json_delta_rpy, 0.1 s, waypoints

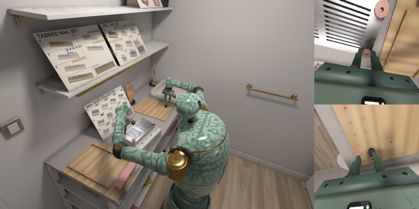R 476 -591 98, -1 1 -100, 100 -3 -1, 35. L 573 24 108, 1 1 -100, 9 100 1, 25. Base. Camera 12 754 971, 33 -77 -55, -90 -43 7

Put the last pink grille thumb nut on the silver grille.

{"right": {"position": {"x": 8.4, "y": -33.7, "z": -15.7}, "rotation": {"roll": -0.5, "pitch": -0.5, "yaw": 7.5}}, "left": {"position": {"x": 0.3, "y": -0.1, "z": 0.0}, "rotation": {"roll": -0.2, "pitch": 0.2, "yaw": 0.3}, "grip": 0.17}, "base": {"forward": 0.4, "left": -0.5, "turn_left": 0.0}}
